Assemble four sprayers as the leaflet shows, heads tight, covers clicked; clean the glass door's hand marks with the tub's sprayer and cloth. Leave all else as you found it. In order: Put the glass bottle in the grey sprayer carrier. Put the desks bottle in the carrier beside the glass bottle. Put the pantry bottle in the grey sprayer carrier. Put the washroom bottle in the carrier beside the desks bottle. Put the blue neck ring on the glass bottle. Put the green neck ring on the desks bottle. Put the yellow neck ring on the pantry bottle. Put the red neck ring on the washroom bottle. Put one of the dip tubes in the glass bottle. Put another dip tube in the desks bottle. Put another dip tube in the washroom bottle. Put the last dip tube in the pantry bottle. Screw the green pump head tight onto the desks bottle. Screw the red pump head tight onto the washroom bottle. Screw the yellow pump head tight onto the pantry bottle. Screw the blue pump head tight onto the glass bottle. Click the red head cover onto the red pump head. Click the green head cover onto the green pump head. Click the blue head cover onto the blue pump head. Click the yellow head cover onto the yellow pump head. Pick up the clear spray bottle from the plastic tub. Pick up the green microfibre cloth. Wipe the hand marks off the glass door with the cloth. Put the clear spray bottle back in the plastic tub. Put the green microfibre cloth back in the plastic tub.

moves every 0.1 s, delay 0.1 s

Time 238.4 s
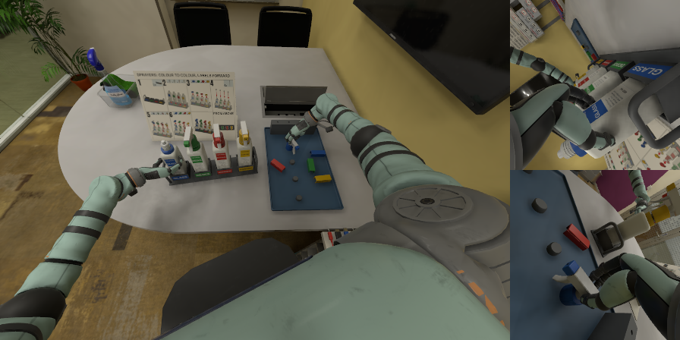C557 R548647389492598518410500457015t513525605i520553606m505553606e577580325 L426632347512524596401500513049t512491604i517429605m502429605e400606237 E476553

R499496499t501511497m500494498
R495489499i499494498
R487481499
R473474499500501501500
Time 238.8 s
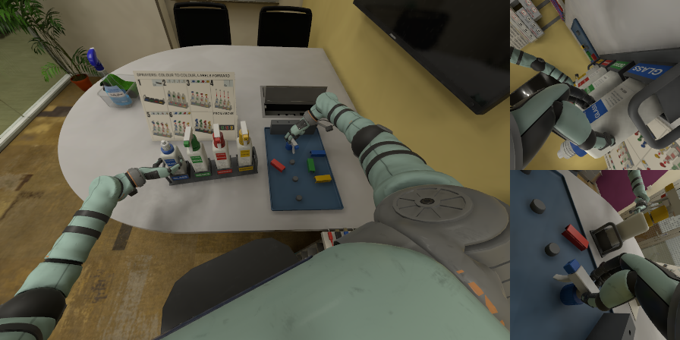C557 R547646389492598518410500457014t513527604i520554605m505554605e578580325 L426632347512524596401500513049t512491604i517429605m502429605e399606237 E476553

R459469499500502501500e502489504
R449468499500503500500e494487508
R443469499500503500500
R442470500500503501500
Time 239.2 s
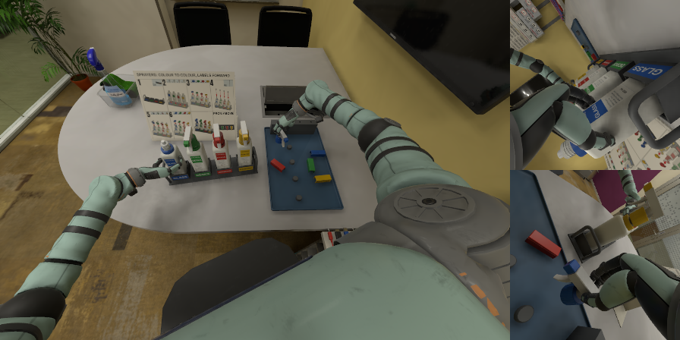C557 R530633389493598519408501460014t513527604i519553605m505553605e579575327 L426632347512524596401500513049t512491604i517429605m502429605e399606237 E476553

R441470500500503501500
R442469500500503500500
R442469500501503500500
R442470500501503501500
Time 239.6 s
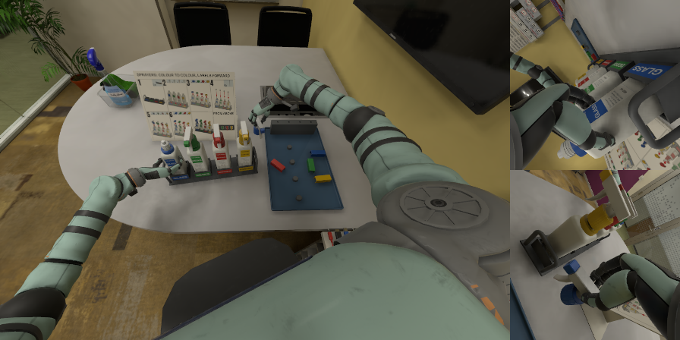C557 R504621390494598519407501464014t513527604i519553605m505553605e567571332 L426632347512524596401500513049t512491604i517429605m502429605e400606237 E476553

R442470500500503501500
R443470499500503500500
R443470499501503500500
R442469500501503501500
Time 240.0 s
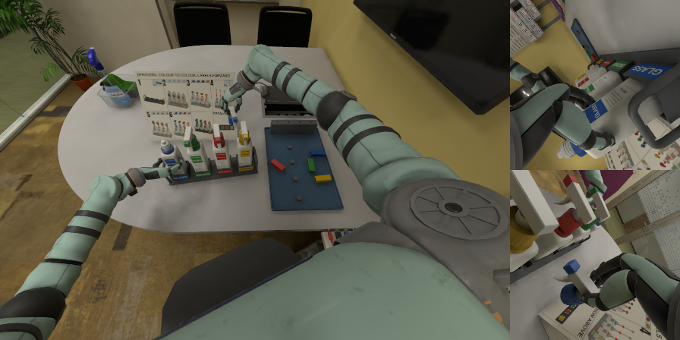C557 R478608390494598519405500469014t513527604i519553605m505553605e548564336 L426632347512524596401500513049t512491604i517429605m502429605e400606237 E476553

R444471499501504501500
R450475493501503500500
R464483488501502500500e437471473
R484492491e465484482
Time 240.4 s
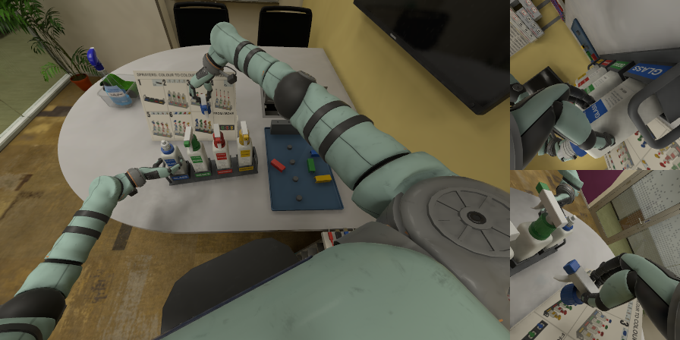C557 R454596389495598519404500473014t513527604i519553605m505553605e519552330 L426632347512524596401500513049t512491604i517429605m502429605e400606237 E476553

R498496496501501500500
Lt505463489m501511499
hold
Rt500510497i500495499
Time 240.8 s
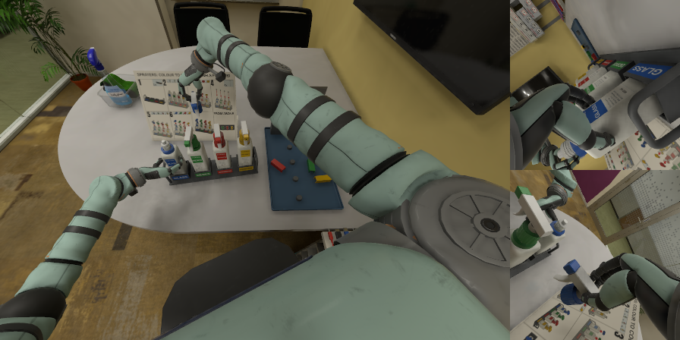C557 R449594388495598520403500474014t513527604i519553605m505553605e509547325 L426632347512524596401500513049t512491604i517429605m502429605e400606237 E476553

hold
R500497497e514506508
R497495490e535515520
R494494481500501500500
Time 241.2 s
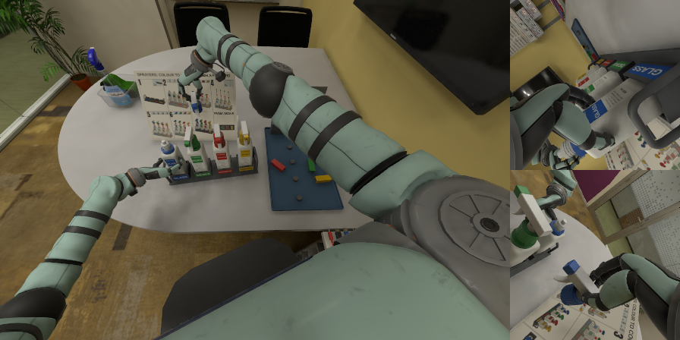C557 R449594388495598520403500475014t513527604i520553605m505553605e512548327 L426632347513524596401500513049t512491604i517429605m502429605e400606237 E476553

R487492470500502501500
R477492458500502501500
R471494450500502500500
R470498448500503500500
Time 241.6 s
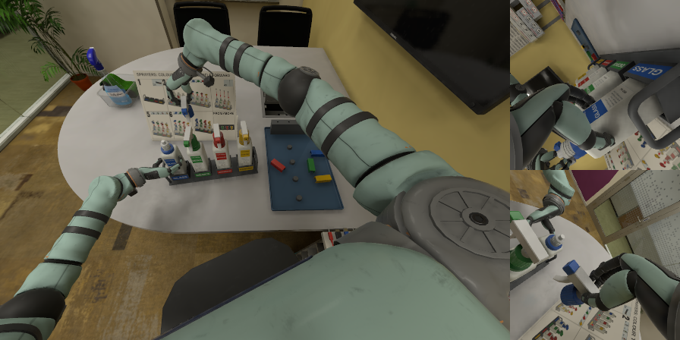C557 R442591375496598521403501477014t513527604i520553605m505553605e525552333 L426632347512524596401500513049t512491604i517429605m502429605e399606237 E476553

R472499451499503501500
R475500457499502501500
R482502469e490497495
R490502481
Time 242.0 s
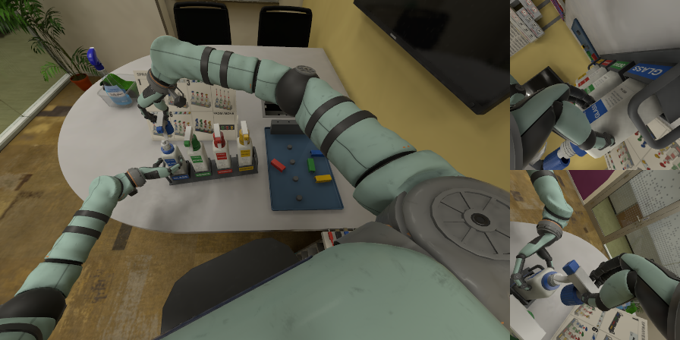C557 R429591354497598521402501481014t513527604i520553605m505553605e523551332 L426632347513524596401500513049t512491604i517429605m502429605e400606237 E476553

R496501491
R500499497
hold
hold
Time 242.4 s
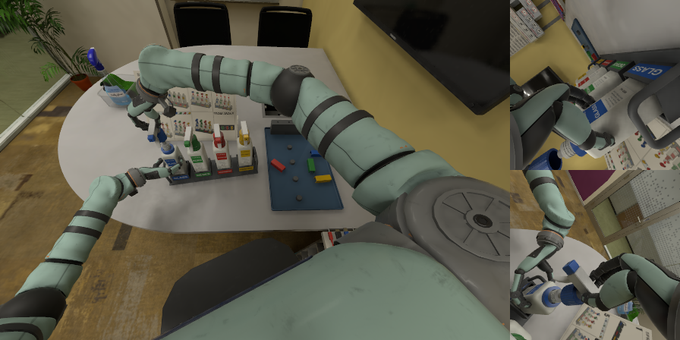C557 R426593349497598521402500481014t513527604i520553605m505553605e521551331 L426632347513524596401500513049t512491604i517429605m502429605e400606237 E476553

hold
hold
R502499500
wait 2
R502498499500501500500
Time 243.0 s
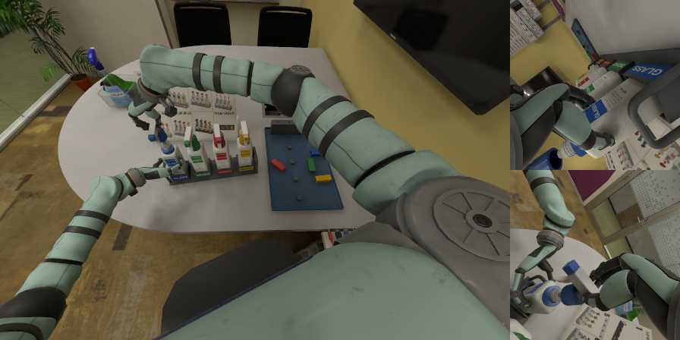C557 R426593350496598521402500481014t513527604i520553605m505553605e522551331 L426632347513524596401500513049t512491604i517429605m502429605e400606237 E476553

hold
hold
R501501499498499501500
R501505499497499501500
